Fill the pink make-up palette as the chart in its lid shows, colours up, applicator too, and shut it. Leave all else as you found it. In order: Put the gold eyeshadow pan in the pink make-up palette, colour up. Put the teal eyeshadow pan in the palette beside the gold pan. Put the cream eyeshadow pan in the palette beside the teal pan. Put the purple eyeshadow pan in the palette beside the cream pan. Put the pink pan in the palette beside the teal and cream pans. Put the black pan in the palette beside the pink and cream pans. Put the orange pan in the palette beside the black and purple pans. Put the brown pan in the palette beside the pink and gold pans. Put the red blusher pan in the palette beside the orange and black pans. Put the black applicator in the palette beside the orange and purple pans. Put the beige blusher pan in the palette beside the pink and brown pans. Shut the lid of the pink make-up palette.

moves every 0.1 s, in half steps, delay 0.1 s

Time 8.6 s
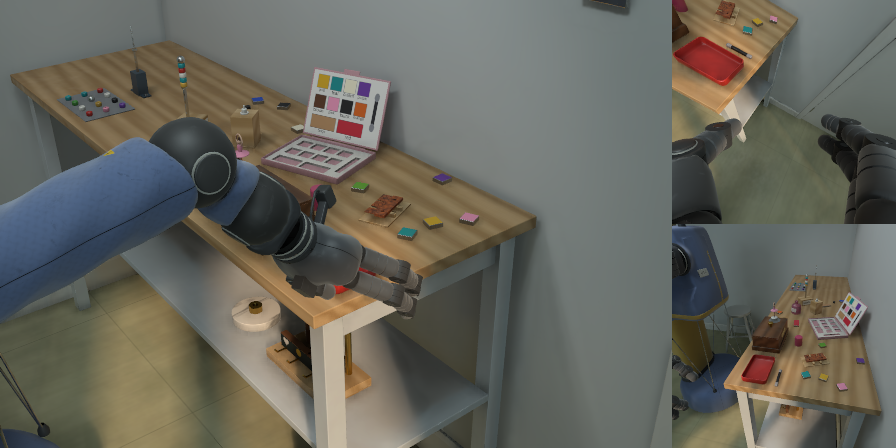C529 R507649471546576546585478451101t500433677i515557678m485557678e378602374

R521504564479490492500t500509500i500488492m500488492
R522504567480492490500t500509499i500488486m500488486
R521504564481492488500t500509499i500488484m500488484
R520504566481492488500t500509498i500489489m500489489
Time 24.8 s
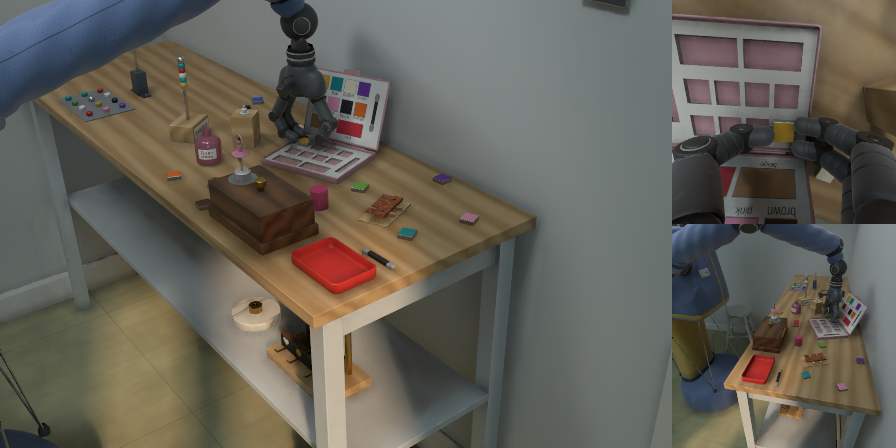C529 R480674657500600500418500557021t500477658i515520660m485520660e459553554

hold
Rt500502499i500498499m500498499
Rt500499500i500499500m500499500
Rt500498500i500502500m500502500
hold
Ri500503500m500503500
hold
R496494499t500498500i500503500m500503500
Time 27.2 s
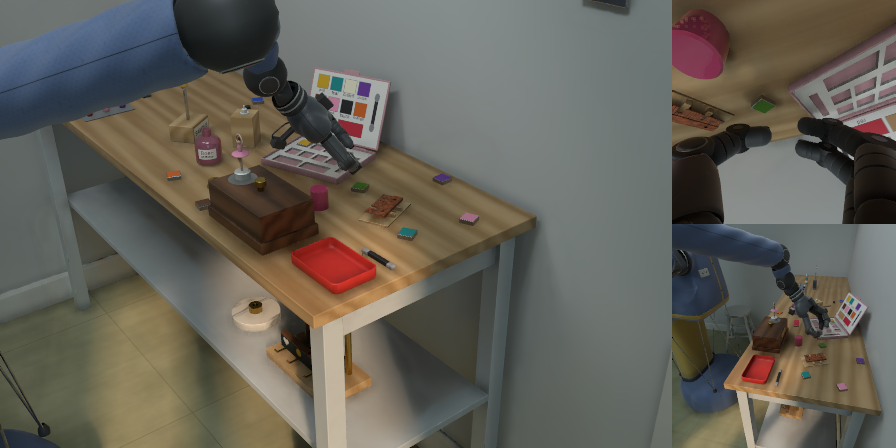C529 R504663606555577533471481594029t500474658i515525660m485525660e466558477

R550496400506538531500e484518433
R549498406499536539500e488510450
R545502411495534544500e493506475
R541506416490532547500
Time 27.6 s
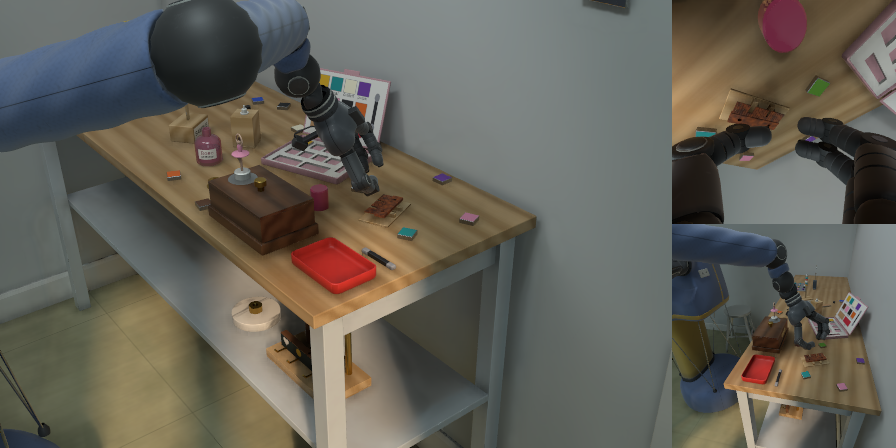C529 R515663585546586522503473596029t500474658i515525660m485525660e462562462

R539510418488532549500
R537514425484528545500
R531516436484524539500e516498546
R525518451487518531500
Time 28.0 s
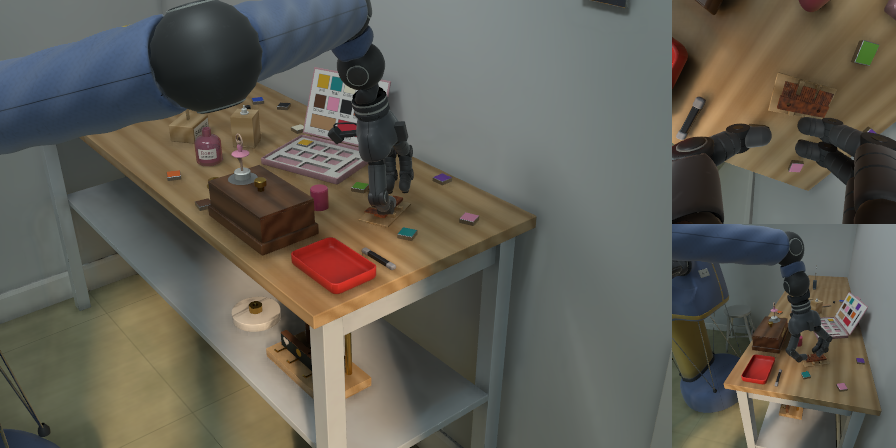C529 R523666567518598509532486594029t500474658i515525660m485525660e463563463

R517518463489514522500
R509516476492508512500
R504512487496504505500
R501504496
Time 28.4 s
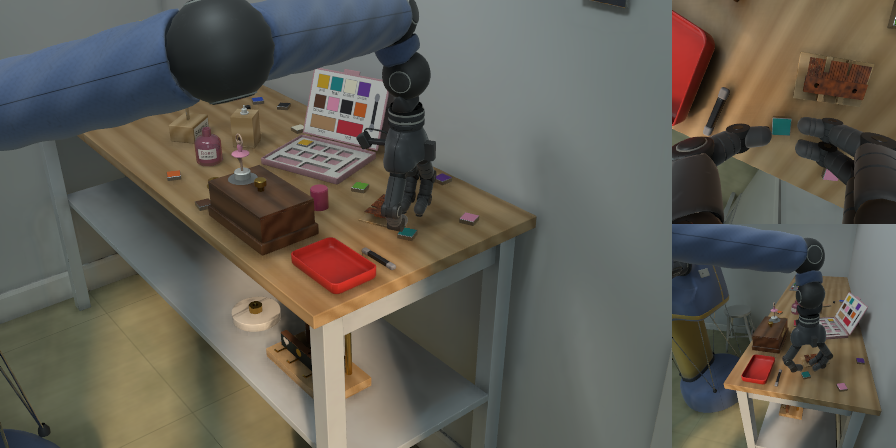C529 R527670558501600501543499590029t500474658i515525660m485525660e465563469

R498500499
hold
hold
hold
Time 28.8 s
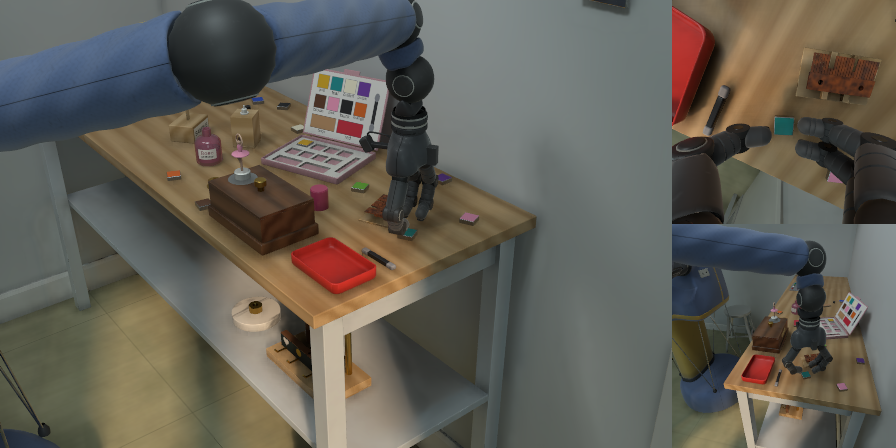C529 R527671557500600500544500590029t500474658i515525660m485525660e465564470

hold
R498508499
R498518499
R498520499
R498514501t500505500i500495500m500495500
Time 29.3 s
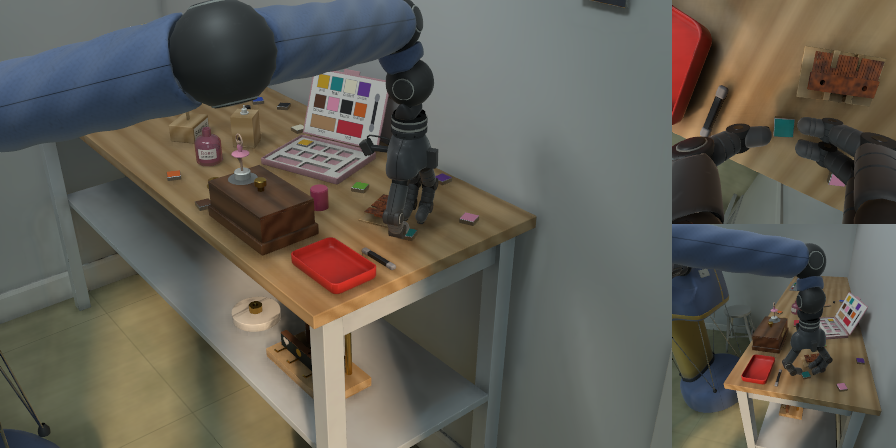C529 R527674557500600500543500590029t500474658i515525660m485525660e466565470

R496506501t500506500
R496500501i500494500m500495500
Rt500503500i500495500m500495500
R498498499t500499499i500499499m500499499
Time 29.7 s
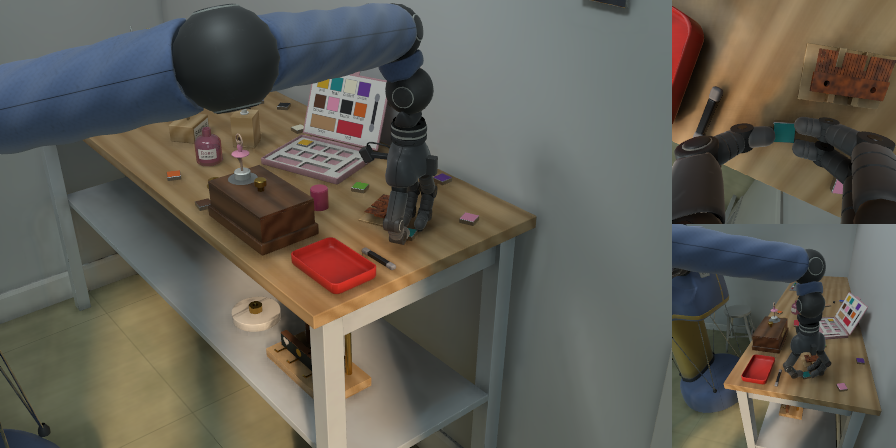C529 R527676557500600500543500590021t500478659i515521661m485521660e466566470

Rt500501498i500497498m500498498
Rt500504497i500497498m500497498
hold
Rt500505498i500496499m500496499
R498496501
R498492501
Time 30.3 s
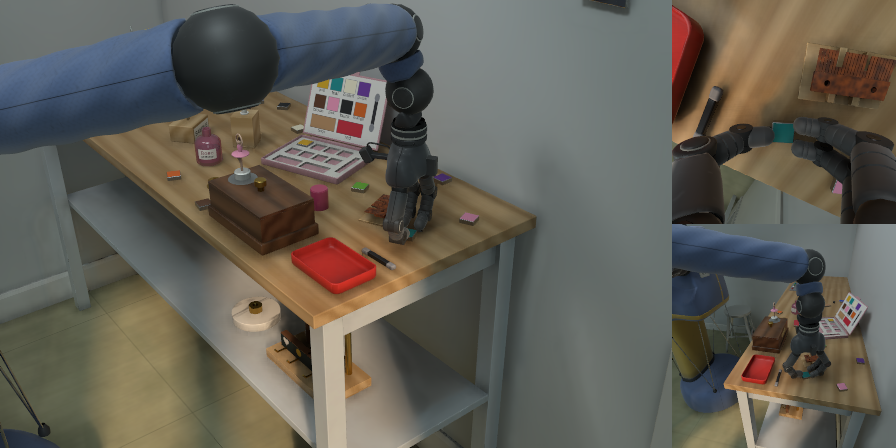C529 R527676557500600500543500590021t500477659i515520660m485520660e466566470

R497484503
R496474507501498496500
R492464514503494490500e493486489
R488456528506488481500e488484478
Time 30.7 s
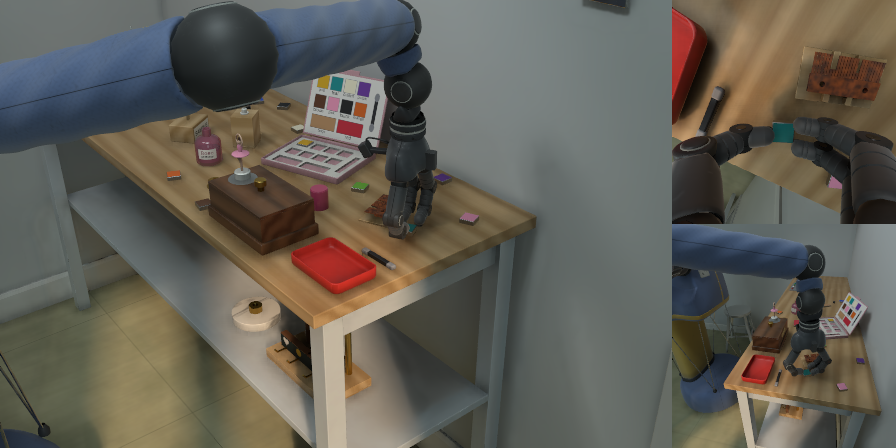C529 R527673558502600501543498590020t500477659i515520660m485520660e466565469

R481450542508482471500e485486466
R477450558511476462500e484492462
R474452567513472456500e485494464
R472460575512468453500e490496478
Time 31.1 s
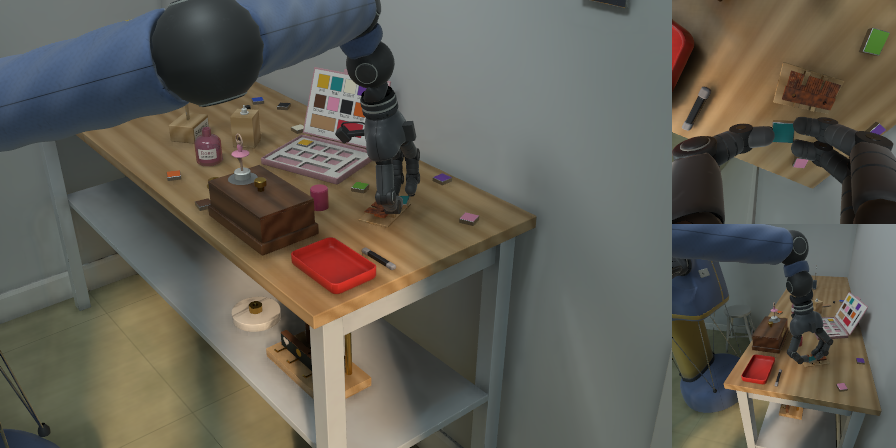C529 R524664568524597509527484595020t500477659i515520660m485520660e463561463

R469464578508468452500
R464474585505466456500
R460480593500464458500e509496526
R455492597496462465500e513492548
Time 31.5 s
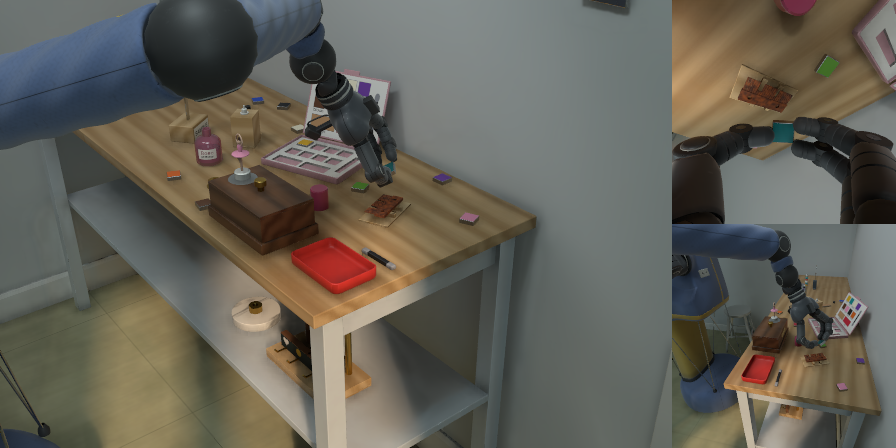C529 R519657586549584522497476597020t500477659i515520660m485520660e461559462

R449500602491460472500e515490561
R447508603485458481500e516488572
R444508604480456490500e515484584
R447508603475458501500e512480600
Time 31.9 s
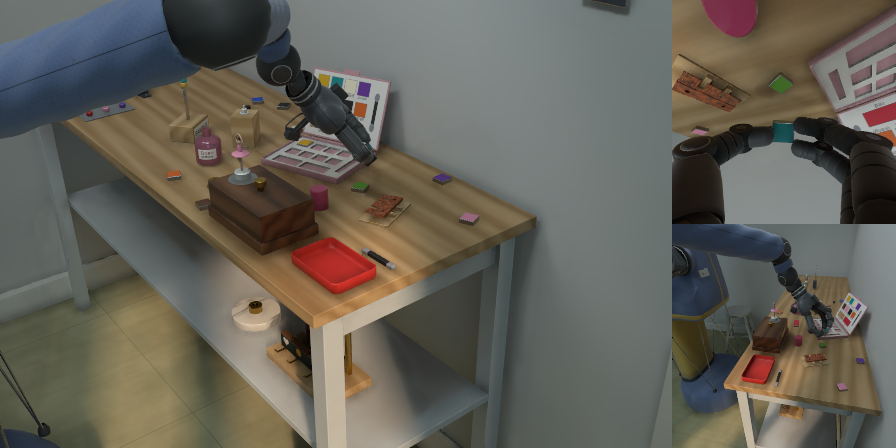C529 R509658607556577531465488593020t500477659i515520660m485520660e464555476

R450508598470460510500e508476609
R456506593467462520500e503474618
R460508586465466527500e498478627
R463510583464468531500e495488638
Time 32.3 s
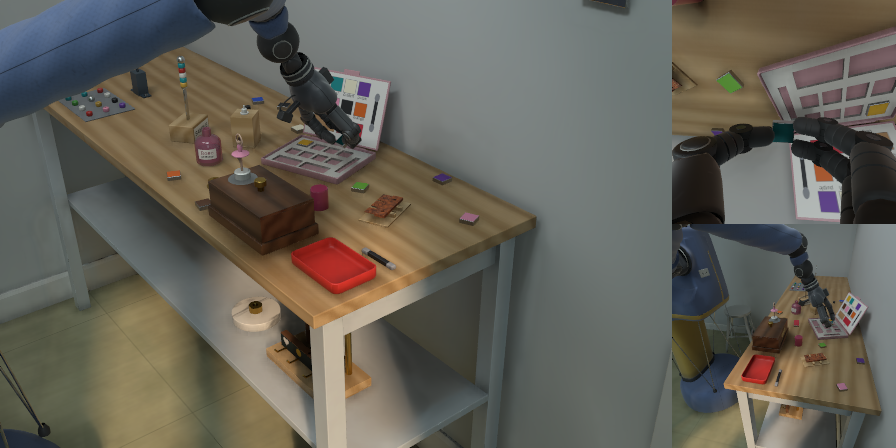C529 R499660627540588526440503580020t500477659i515520660m485520660e466549499

R464516579465470534500e492498641
R468516572470472533500e487506636
R471516564475476528500
R472518552481482523500
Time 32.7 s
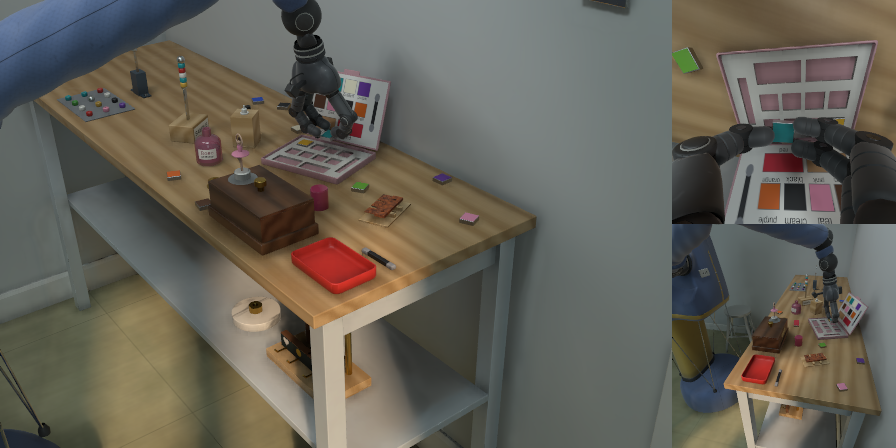C529 R492664643514599510424504565020t500477659i515520660m485520660e463547528

R477518543486486519500
R482518532490490512500
R485514523494494507500
R488508513
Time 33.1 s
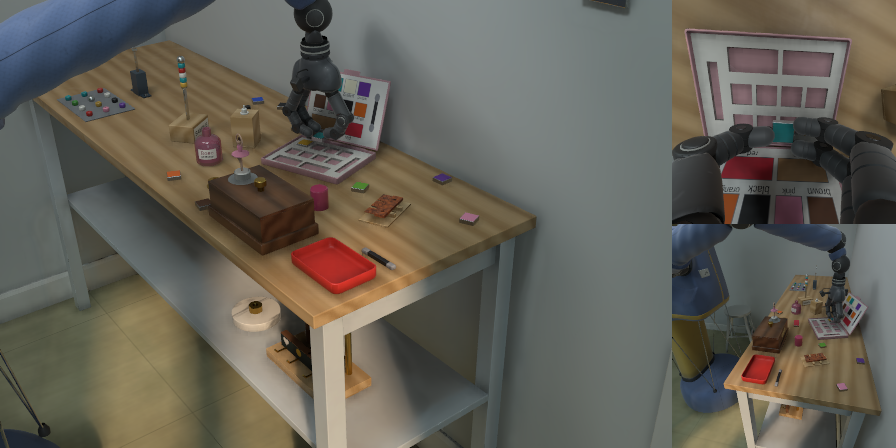C529 R488669651501600501418501557020t500477659i515520660m485520660e460550547

R492504506
hold
hold
hold
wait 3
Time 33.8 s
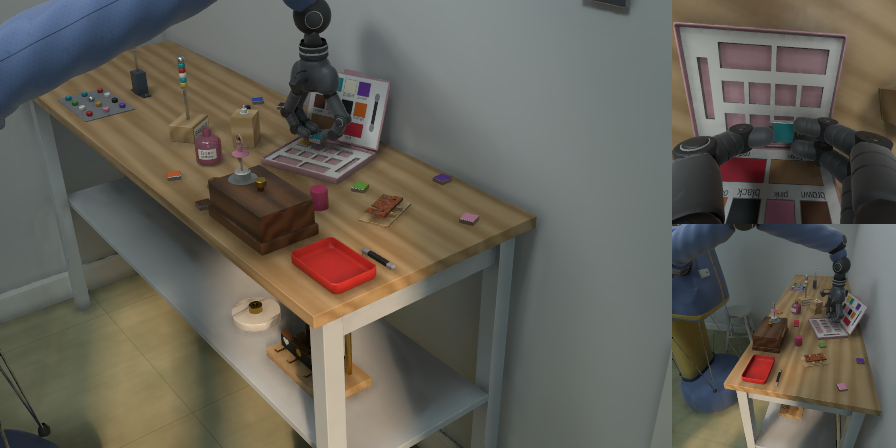C529 R487670652500600500418500557020t500477659i515520660m485520660e460551550

hold
R498510501
R498520501
R498518501
R498506501
R496500499500500500500
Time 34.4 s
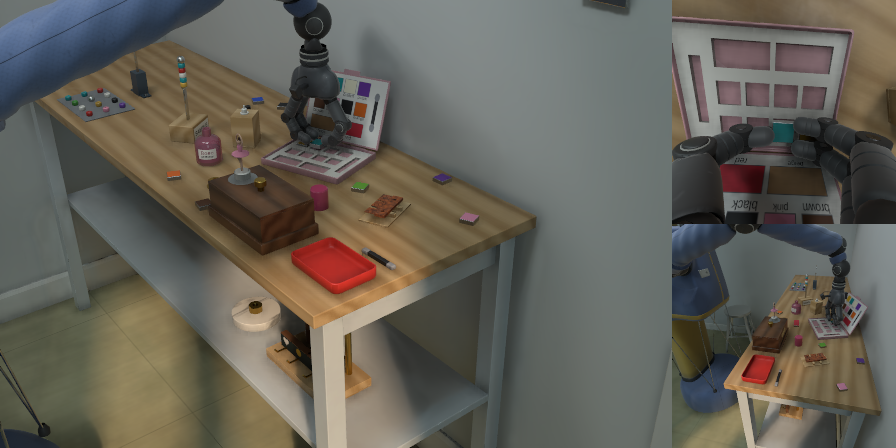C529 R487673652500600500418500557020t500477659i515520660m485520660e461554550

R496500499
R498500499
hold
hold
